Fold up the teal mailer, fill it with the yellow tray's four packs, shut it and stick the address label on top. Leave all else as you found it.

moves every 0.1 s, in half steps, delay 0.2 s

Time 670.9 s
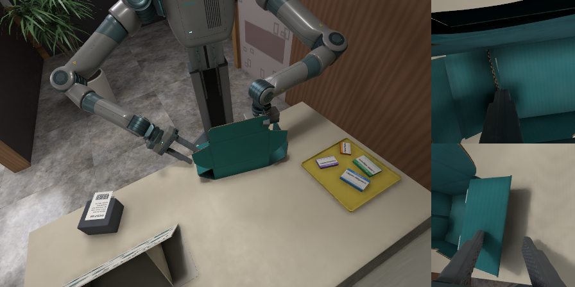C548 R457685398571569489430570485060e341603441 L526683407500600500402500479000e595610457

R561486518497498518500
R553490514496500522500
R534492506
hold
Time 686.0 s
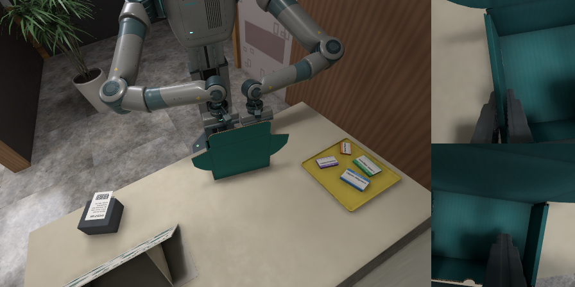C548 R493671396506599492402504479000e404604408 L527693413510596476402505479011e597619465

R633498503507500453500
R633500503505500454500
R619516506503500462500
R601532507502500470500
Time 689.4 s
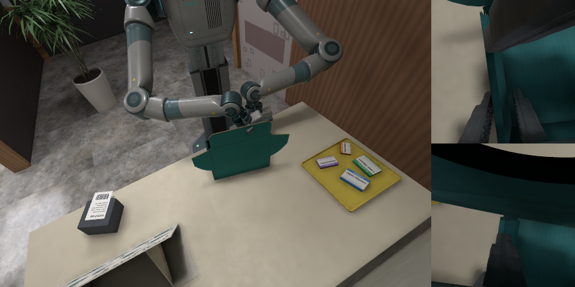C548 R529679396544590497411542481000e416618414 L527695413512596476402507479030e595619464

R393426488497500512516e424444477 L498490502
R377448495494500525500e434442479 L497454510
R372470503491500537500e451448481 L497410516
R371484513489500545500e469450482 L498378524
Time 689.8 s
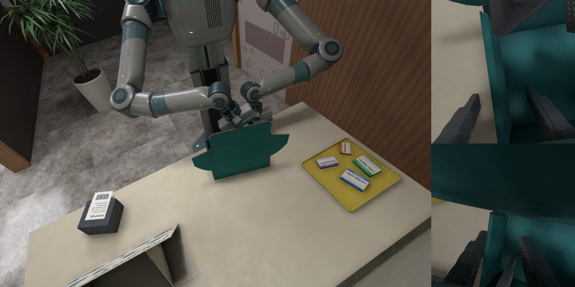C548 R516667394540591496410539480050e407612411 L527695413512596476402507479072e595619464

R371488515489502547500e475448482 L506370526500496500500
R365482514491502545500e465452486 L540396521504486502500
R356476510495500538500e447454494 L575428513506472506500
R354464506500500528500e422458503 L609464504509462509500
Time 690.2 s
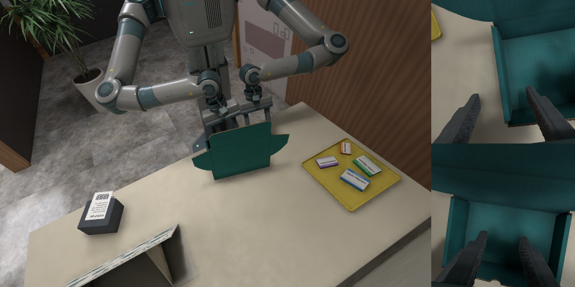C548 R492664396515598489403513479050e397601408 L527674417511596476403506477072e600611462

R358456502505500518500e403456511 L624486499509456511500
R362452500507500510500e391454520 L630498491509456511500
R363450498508500505500 L629502479509460509500
R361448498508500503500 L625504459507466508500
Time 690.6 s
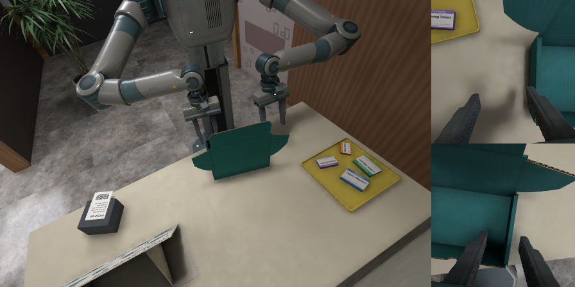C548 R471658397504599489402501479050e387596408 L544670417510598483409502459072e609606469

R361448498510500503500 L618506440504474506500
R363448498510500503500 L609508422502482504500
R365448497510500503500 L600508409
R365448497510500503500 L593508399498494500500e488484471
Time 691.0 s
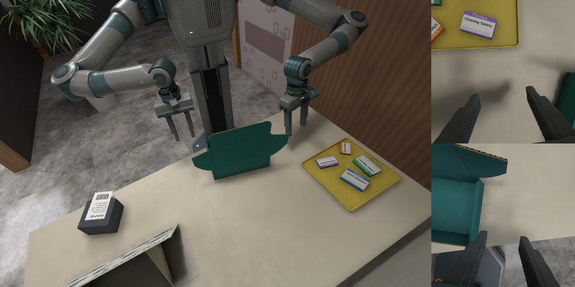C548 R449650396502600494402501479050e366588414 L565671410508599489418500442072e618602478

R374452499508500503500 L589508395
R410464500 L589508395498498498500
R452480501504500502500 L587508396498498498500
L587510396498498498500
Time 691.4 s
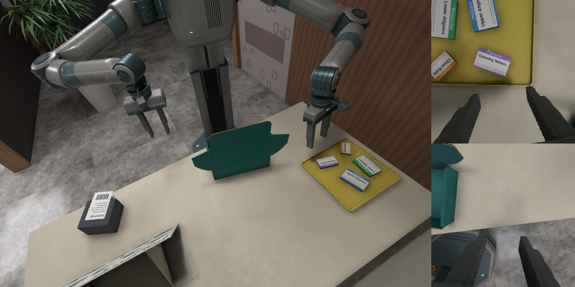C548 R427642395501600499402500479050e349581424 L580672393508599490421500439072e617599475

L589512393498498498500
L589522399498496498500
L584532410498496498500
L574556437498494498500
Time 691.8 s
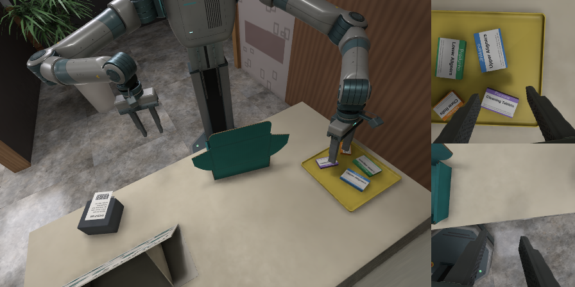C548 R424640395500600500402500479050e345579427 L597675373507599490422500438072e609598464

L560576464498494496500
L537564485498494496500
R500498504 L518538497
hold
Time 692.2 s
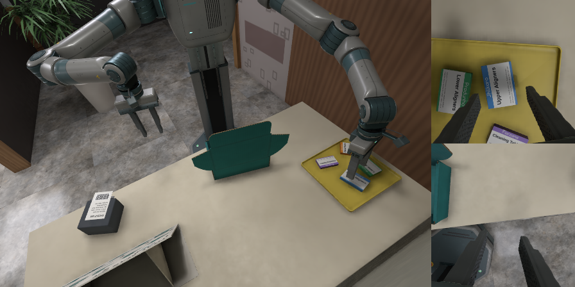C548 R423640395500600500402500479050e345579427 L607684365508599490424500435072e601600456

hold
hold
hold
L500522500500500500505
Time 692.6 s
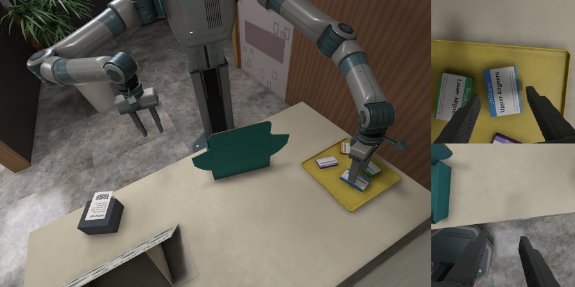C548 R423640395500600500402500479050e345579427 L609687364509599490425500434072e598602455

L502544498
L502556500500500500497
L502550502
L500530504
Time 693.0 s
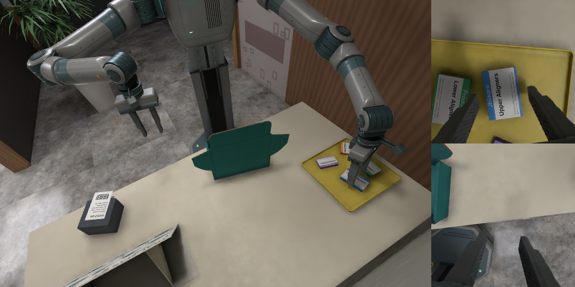C548 R423640395500600500402500479050e345579427 L609693364509599490425500434075e594604453

L500514504
hold
hold
hold
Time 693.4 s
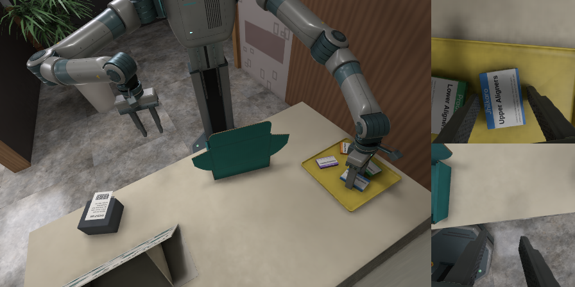C548 R423640395500600500402500479050e345579427 L609697364509599490425500434074e592606452

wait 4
L500496504
hold
L500496504
L500496504
hold
hold
L500498504500500500474
hold
hold
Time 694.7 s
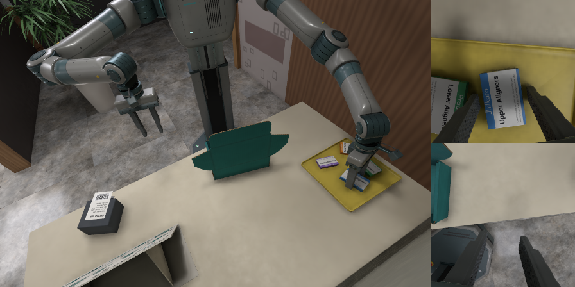C548 R423640395500600500402500479050e345579427 L609697364509599490425500434074e592606452

hold
L498486504
L498468504498500500491e516484501
L498448506
L499434510
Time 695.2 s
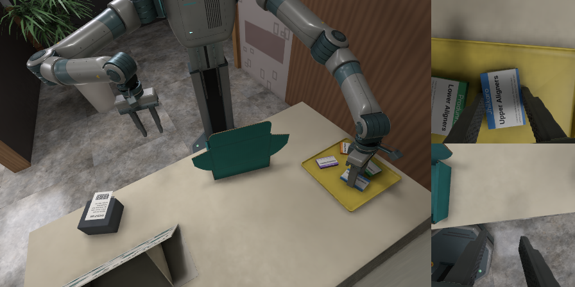C548 R423640395500600500402500479050e345579427 L609697364509599490425500434056e592606452

L497440510
L499460508
hold
L500494504
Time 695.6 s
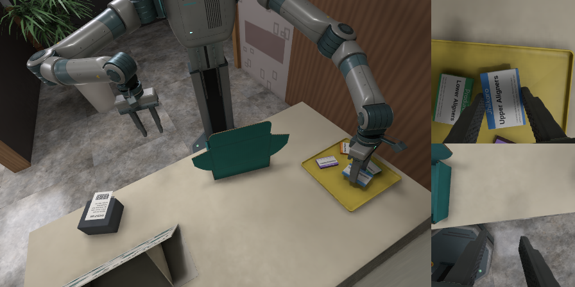C548 R423640395500600500402500479050e345579427 L609687365509599489425500434056e600601456

hold
hold
L478470524500504500500
L455444547500510500500
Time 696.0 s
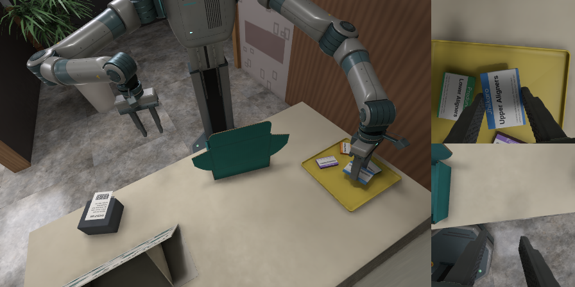C548 R423640395500600500402500479050e345579427 L609686365509599489425500434056e600601456

L431426571500514500500
L420428588502514502500e564478562
L411442597502510502500
L405458603502508502500
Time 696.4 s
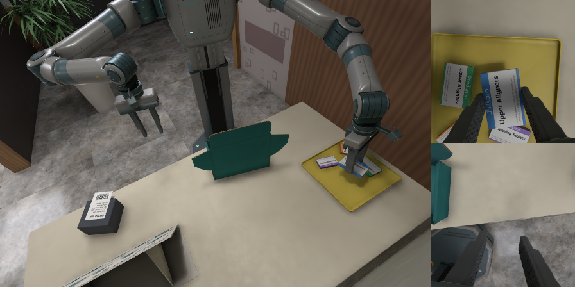C548 R423640395500600501402500479050e345579427 L604679370509599488422500438056e607599463

L401474605
L399486607
L397492609
L397494609e510512523
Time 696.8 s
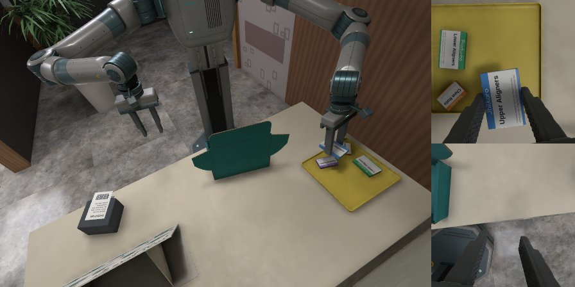C548 R423640395500600500402500479050e345579427 L586671388509599487419500442056e617598475

L393494602
L384494590502504502500
L372496565502508502500
L362498538502514500500
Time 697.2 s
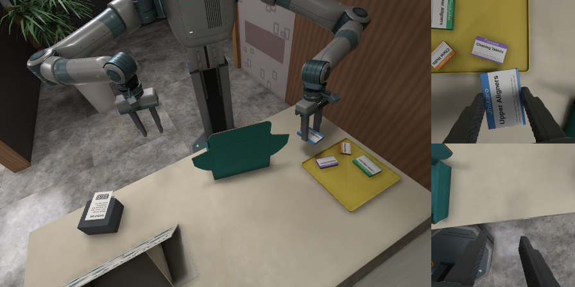C548 R423640395500600500402500479050e345579427 L572670404509599487419500442056e619600479

L356500508502518500500e428530421
L355498486502520500500e415526410
L356498476500522500500e407522408
L356498472500522502500e399520411
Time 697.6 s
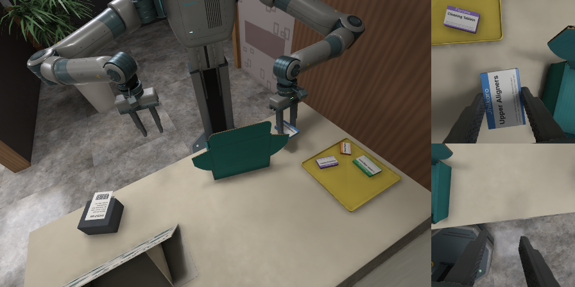C548 R423640395500600500402500479050e345579427 L547670411508599488414500449056e609605468

L358498472498524502500
L358496470498524502500
L358498470498524500500
L358498470500522500500
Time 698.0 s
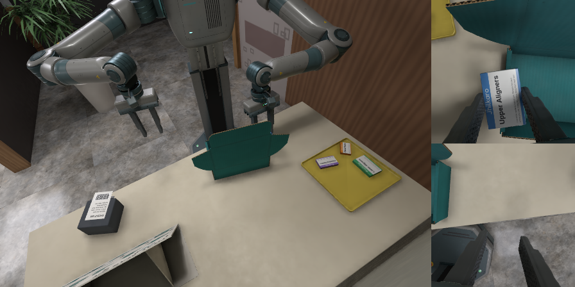C548 R423640395500600500402500479050e345579427 L523670406506599487408500460056e592609454

L360504470500522500500e379504434
L364510470498522502500e382502444
L392540478498518502500e403514467
L431578487498512502500e433534493
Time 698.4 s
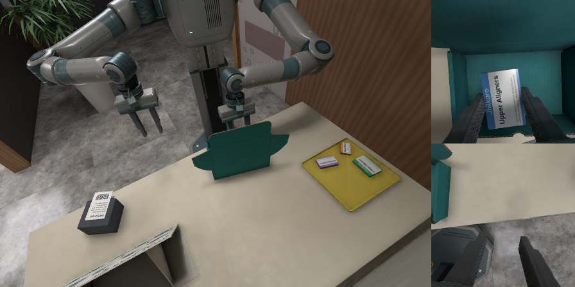C548 R423640395500600500402500479050e345579427 L499670401504599487404501472056e571610442

L468610496
L492624501
L502608504
L504582504
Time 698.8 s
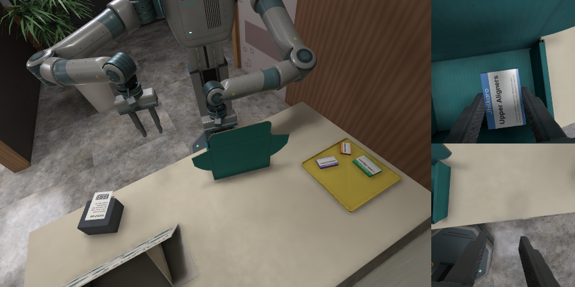C548 R423640395500600500402500479050e345579427 L487681398503599487402500479056e563614441

L504548502498500500500
hold
hold
L502500504
